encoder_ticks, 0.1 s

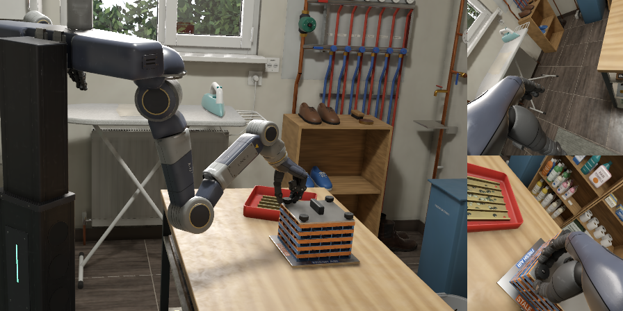R joints 59 20 -39 107 7 -87 11, 459 -385 140, -1 0 -100, 89 -46 -1, 28, tips 15 25 125, 24 68 125, 6 68 125, -10 39 64, -22 40 57. L joints -94 -66 144 125 79 -113 18, 335 358 363, 0 0 -100, -100 0 0, 96, tips 15 12 123, 21 -106 124, 4 -106 125, -13 -107 122, -28 -104 102. Torso joints 658. Base. Camera -1060 -1127 746, 82 50 -28, 54 -84 6
2719,2278,1609,3268,2127,1063,2172,28,15,25,125,24,68,125,6,68,125,-10,39,64,-22,40,57,974,1295,3683,3467,2948,764,2258,96,15,12,123,21,-106,124,4,-106,125,-13,-107,122,-28,-104,102,658,0,0,2048

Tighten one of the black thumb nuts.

2803,2321,1611,3215,2382,1073,1850,28,15,25,125,24,68,125,6,67,125,-10,40,65,-22,40,58,973,1296,3682,3468,2946,765,2258,96,15,12,123,21,-106,124,4,-106,125,-13,-107,122,-28,-104,102,658,0,0,2048
